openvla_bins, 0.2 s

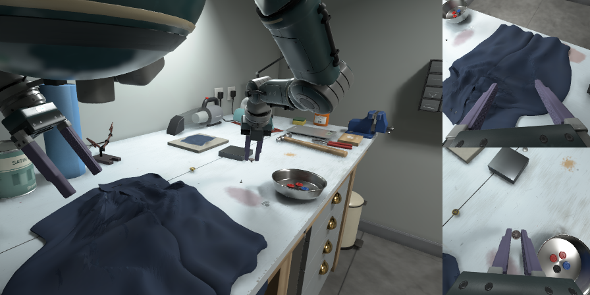R 91 26 841, -2 72 69, 100 5 -2, 19. L -242 52 489, 52 82 23, -6 31 -95, 80. Camera 352, 4 -95 -30

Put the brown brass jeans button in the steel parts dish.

159 130 119 127 133 130 0 128 128 128 128 128 128 255
